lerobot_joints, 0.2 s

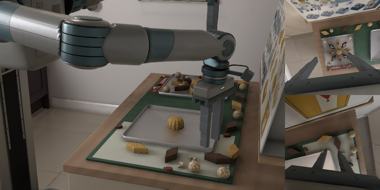R joints 88 28 -95 78 -90 84 -107, 708 -178 57, -1 1 -100, -39 -92 0, 44. L joints 109 58 -98 91 100 -98 33, 616 429 243, 0 0 -100, 0 -100 0, 128. Torso joints 657. Base. Camera 815 -1119 518, -29 90 -34, 95 31 0
{"right_j1.pos": 87.9, "right_j2.pos": 28.3, "right_j3.pos": -94.9, "right_j4.pos": 77.6, "right_j5.pos": -90.1, "right_j6.pos": 83.5, "right_j7.pos": -107.4, "right_grip.pos": 35, "left_j1.pos": 109.0, "left_j2.pos": 57.6, "left_j3.pos": -97.8, "left_j4.pos": 90.8, "left_j5.pos": 100.2, "left_j6.pos": -97.9, "left_j7.pos": 33.2, "left_grip.pos": 100, "t1.pos": 657.3, "forward.pos": 0.0, "left.pos": 0.0, "turn_left.pos": 0.0}

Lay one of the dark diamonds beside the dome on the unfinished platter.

{"right_j1.pos": 87.2, "right_j2.pos": 28.3, "right_j3.pos": -95.0, "right_j4.pos": 71.7, "right_j5.pos": -90.7, "right_j6.pos": 82.7, "right_j7.pos": -111.6, "right_grip.pos": 35, "left_j1.pos": 109.0, "left_j2.pos": 57.6, "left_j3.pos": -97.8, "left_j4.pos": 90.8, "left_j5.pos": 100.2, "left_j6.pos": -98.0, "left_j7.pos": 33.2, "left_grip.pos": 100, "t1.pos": 657.3, "forward.pos": 0.0, "left.pos": 0.0, "turn_left.pos": 0.0}
